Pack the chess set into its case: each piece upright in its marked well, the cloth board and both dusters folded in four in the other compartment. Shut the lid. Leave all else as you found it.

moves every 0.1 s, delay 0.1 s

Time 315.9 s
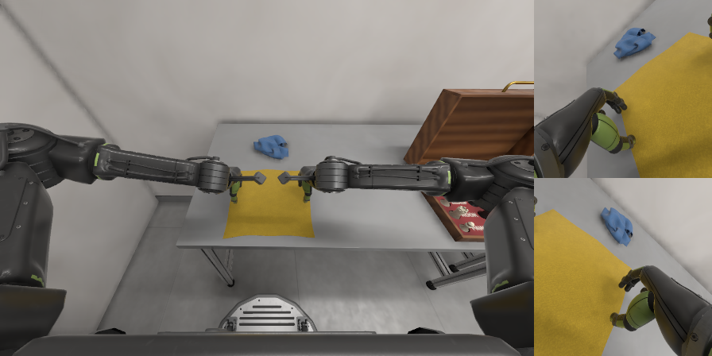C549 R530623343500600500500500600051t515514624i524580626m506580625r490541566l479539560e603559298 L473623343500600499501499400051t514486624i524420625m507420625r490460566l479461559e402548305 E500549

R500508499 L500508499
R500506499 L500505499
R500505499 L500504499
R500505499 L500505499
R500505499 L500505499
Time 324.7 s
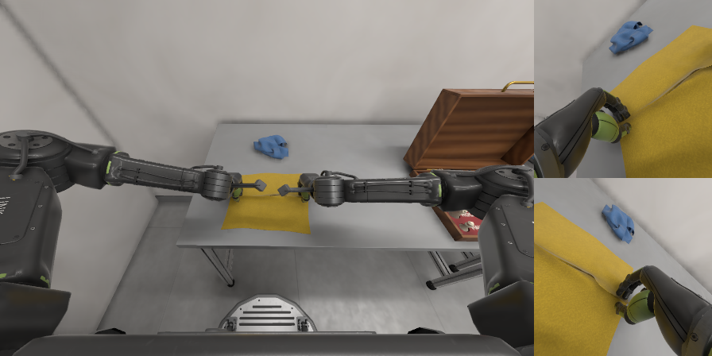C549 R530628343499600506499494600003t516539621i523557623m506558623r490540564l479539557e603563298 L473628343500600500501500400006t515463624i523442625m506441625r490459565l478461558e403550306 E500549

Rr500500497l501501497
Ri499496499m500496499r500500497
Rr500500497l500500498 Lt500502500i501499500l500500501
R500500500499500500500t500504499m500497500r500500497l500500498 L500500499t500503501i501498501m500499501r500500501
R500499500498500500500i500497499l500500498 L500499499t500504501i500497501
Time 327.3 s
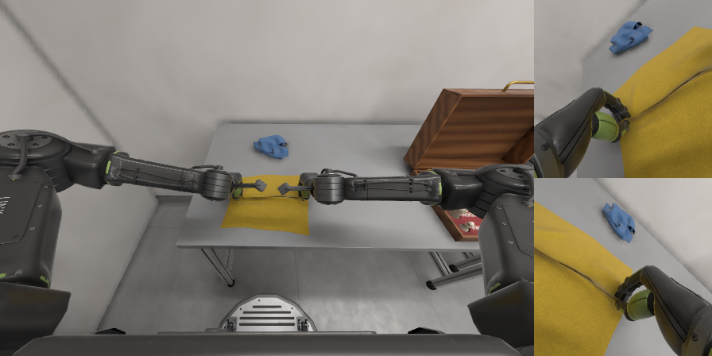C549 R530628343500600504499496600000t516540623i524554625m507553625r490543556l478542551e603562298 L473628343500600500501500400000t516458622i524444625m507444623r490458556l478458552e403550305 E500549

R500497500 L500496500r500499499l500500499
R500494500 L500493500t501485494
R500490501 L499490501
R500488501500500500500i497490496 L499488501m500507497
R500487501 L499488500
R500487501 L500488500m499508497
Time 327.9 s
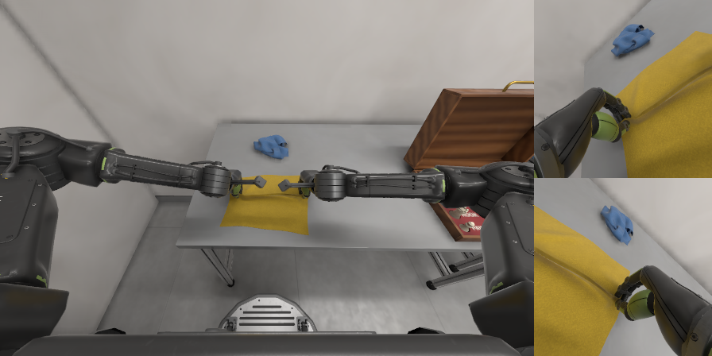C549 R530624343500600504499496600000t516540623i523554625m507553625r490543556l478542551e604560298 L473624344500600500501500400000t516458622i524444625m507445624r490457556l478458551e402547305 E500549

R500487501 L500488501t501484494
R500487500499500500500e500491501 L499488501
R500487501e501489501 L499487501i497509496
R500487501 L499487501i497510496m500508496
R500488501 L499487501
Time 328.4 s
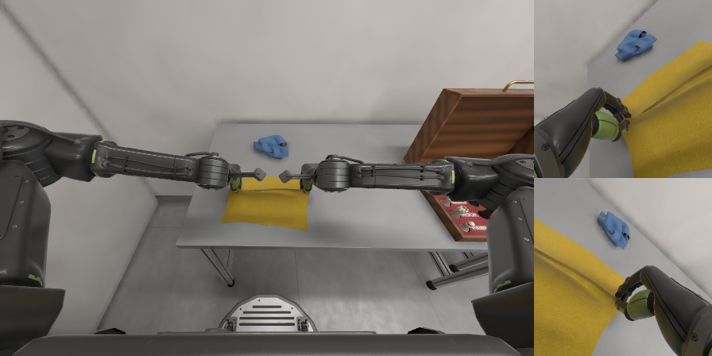C549 R530618344500600503499497600000t516540623i523554625m507553625r490543556l478542551e604555298 L473617344500600500501500400000t516457623i523444625m506445624r490457556l478458551e401544304 E500549

R500488501 L500489500t502484493
R500490501 L500491500e502491500
R500493500 L499493500e502494500
hold
R500498499
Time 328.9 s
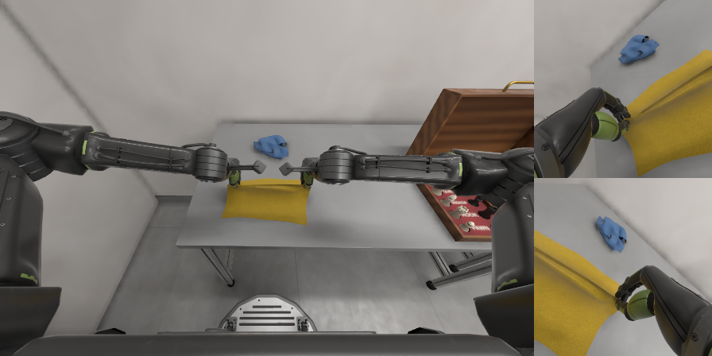C549 R530613345500600503499497600000t516540623i523554625m507553625r490543556l478542551e604553298 L472613345500600500501500400000t516457623i523444625m506445624r490457556l478458551e400541303 E500549

hold
L500499499
hold
R501496501 L500495501
R501491504 L500491504
R500485508499500500500 L499485508
R500481510 L499481510
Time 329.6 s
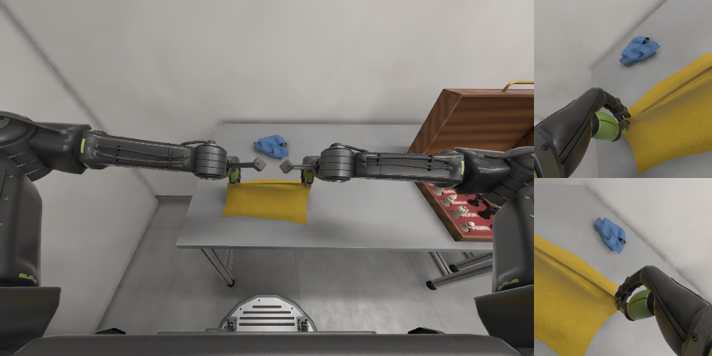C549 R531611346500600503499497600000t516540623i523554625m507553625r490543556l478542551e604552298 L473611346500600499501499400000t516457623i523444625m506445624r490457556l478458551e401540303 E500549

R500479512499500500500 L499479511
R500479511499500500500 L499480511
R500478511499500500500 L499479511
R501479511 L499479511e503488499
R501482514 L499482513501500501500
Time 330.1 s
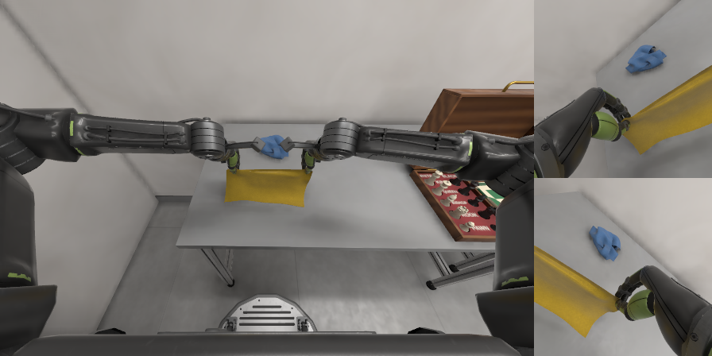C549 R531601353500600500499500600000t516540623i523554625m507553625r490543556l478542551e603547299 L472600353500600499501499400000t516457623i523444625m506445624r490457556l478458551e401535302 E500549

R501486516501500500500 L499486516502500501500
R500489518503500500500e494494504 L499490519503500500500
R500491520504500500500 L499491520504500500500
R501492521504500500500 L499492520504500500500
R501492520504500500500 L499492520504500500500
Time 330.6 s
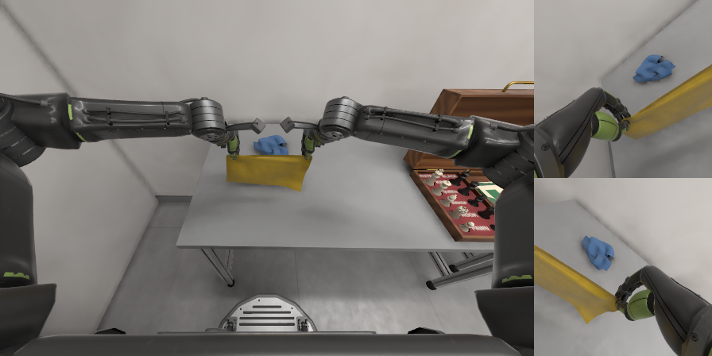C549 R531595363500600504499496600000t516540623i523554625m507553625r490543556l478542551e600544301 L472594363500600504500504400000t516457623i523444625m506445624r490457556l478458551e404533304 E500549

R501493516 L499493517503500500500
R500495512502500500500 L499495512502500500500
R500497506502500500500 L499497506
L499498501501500500500
L499499499
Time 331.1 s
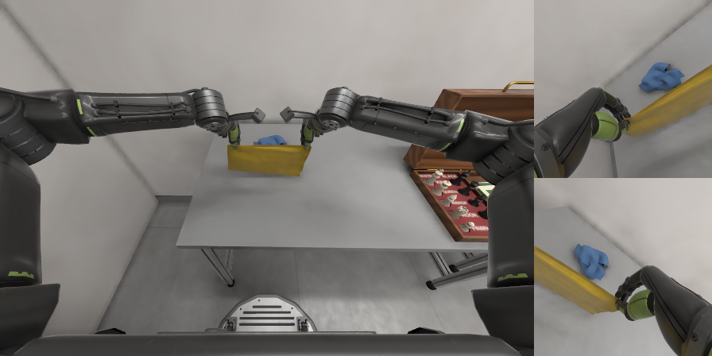C549 R531592370499600508499492600000t516540623i523554625m507553625r490543556l478542551e598544302 L472592370500600507500507400000t516457623i523444625m506445624r490457556l478458551e405533304 E500549

R501500499
hold
hold
hold
hold
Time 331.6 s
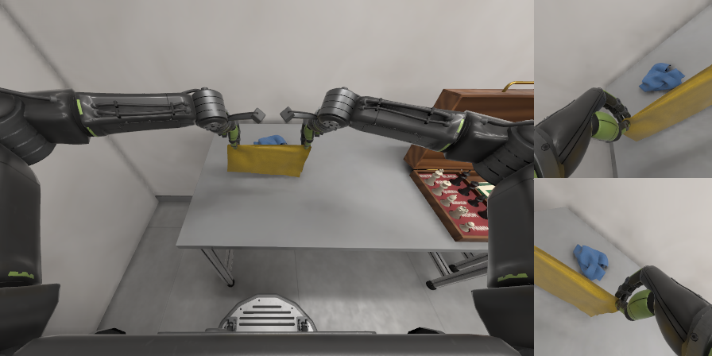C549 R531592370499600508499492600000t516540623i523554625m507553625r490543556l478542551e598544302 L472592370500600508500508400000t516457623i523444625m506445624r490457556l478458551e405533304 E500549

hold
R500502497 L499502498
R500504496 L499506496501500500500
R501507494501501499500 L499511493
R501509492 L499513492501500500500e499504500
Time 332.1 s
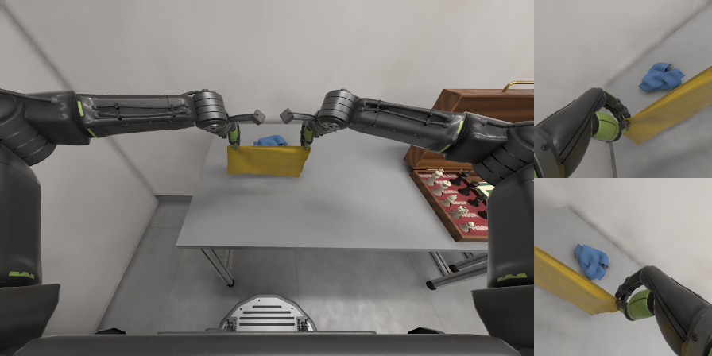C549 R530593369499600508499492600000t516540623i523554625m507553625r490543556l478542551e598545302 L472594369500600508500508400000t516457623i523444625m506445624r490457556l478458551e404535304 E500549

R501510491501500500500 L499514491
R501510491 L500513491501500500500
R501509489502500500500e504501497 L499511488502500500500
R500507486e506500496 L499507485
R500505483502500500500 L499506483501499500500
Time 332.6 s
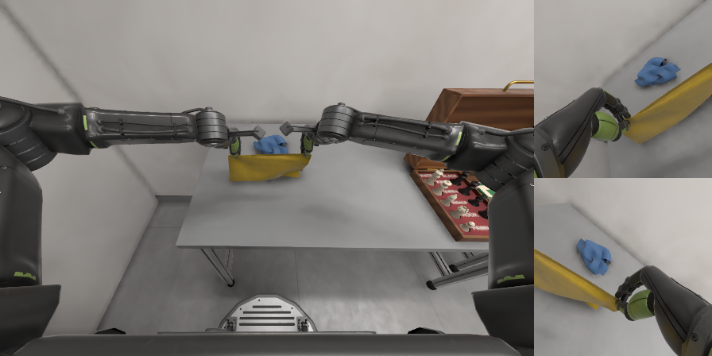C549 R531598364500599511500489599000t516540623i523554625m507553625r490543556l478542551e601547300 L472600364500599511500511401000t516457623i523444625m506445624r490457556l478458551e403537304 E500549

R501505483 L499505484502499500500
R501508484501500500500 L499507483
R500507485502500500500 L500507484501500500500
R500507484 L499507485502500500500
R500507484501500500500 L499507485
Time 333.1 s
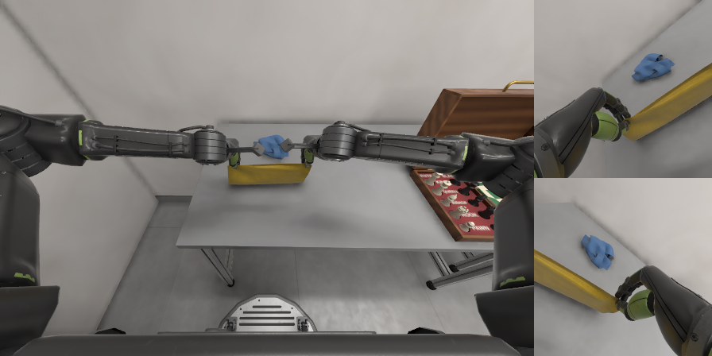C549 R531602356500599514500486599000t516540623i523554625m507553625r490543556l478542551e604550298 L472604356500599513501513401000t516457623i523444625m506445624r490457556l478458551e401539303 E500549

R500507485502500500500 L500508484502500500500e500501500
R501508485 L500508484e499502500
R501508484502500500500 L500507485502500500500
R500508485 L499508485
R500508486502500499500 L499508485502500500500
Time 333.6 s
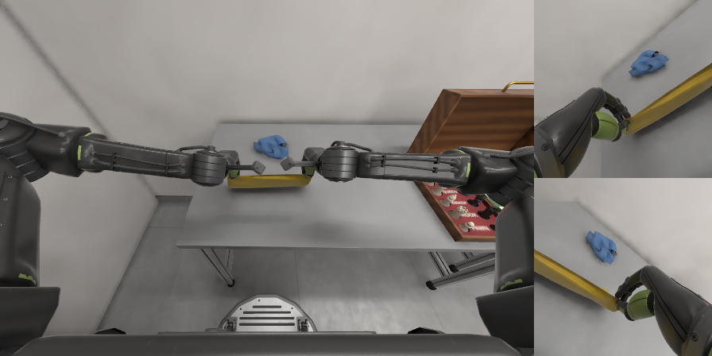C549 R531607349499599517500483599000t516540623i523554625m507553625r490543556l478542551e605553297 L472609349500599517501517401000t516457623i523444625m506445624r490457556l478458551e400542303 E500549

R500509486502500499500 L500507486
R500510486502500500500 L500507486502500500500
R500510486502500500500 L499507486502500501500
R501510486502500500500 L500507486502500500500
R501510486502500500500e501505498 L500507486502500500500e502505501
